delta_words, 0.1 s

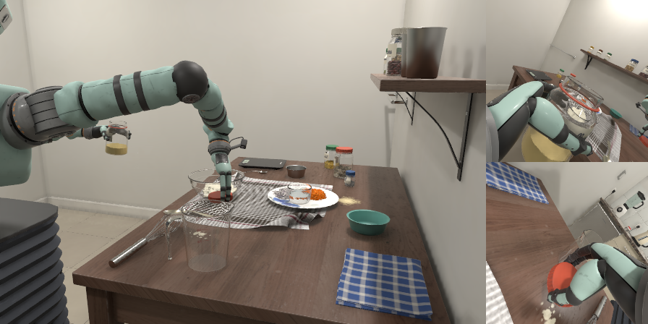R -50 341 1029, 0 100 0, 11 0 -99, 55, tips 13 8 105, 17 73 105, 4 77 105. L -460 244 1409, 73 25 -64, -67 4 -74, 73, tips 11 9 103, 17 -80 105, 3 -74 107. Camera 468, 0 24 97, 100 0 0

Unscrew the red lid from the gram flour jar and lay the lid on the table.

R right 21 down 34 near 14 cw 12 close 15t504543487i499473495m500483497 L left 1 away 1 tipaway 0 close 14t503457501i499526501m501526493
